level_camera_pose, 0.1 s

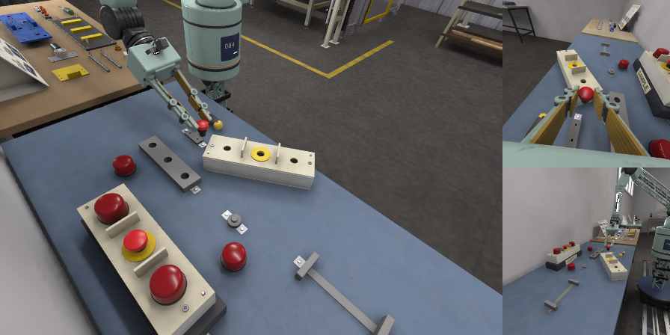R -123 454 597, 65 56 -52, -63 0 -78, 38. Base. Camera 569, 6 74 68, 100 -8 0
R469613399565556448437500422038 B500500500

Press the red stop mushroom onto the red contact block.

R482607394573553456449499414028
